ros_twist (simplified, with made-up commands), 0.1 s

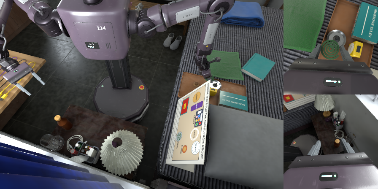R 307 -324 356, 40 58 -71, 82 -57 0, 70. L 33 677 133, 1 57 -82, 100 -2 0, 65. Base. Camera 696 237 973, -51 -3 -86, -4 100 -1

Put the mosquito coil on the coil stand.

right_twist: {linear: {x: 0.000, y: 0.000, z: 0.000}, angular: {x: 0.00, y: 0.00, z: 0.00}}
right_gripper: {position: 0.070}
left_twist: {linear: {x: 0.030, y: 0.062, z: -0.008}, angular: {x: 0.00, y: 0.00, z: 0.09}}
left_gripper: {position: 0.063}
cmd_vel: {linear: {x: 0.000, y: 0.000}, angular: {z: 0.00}}
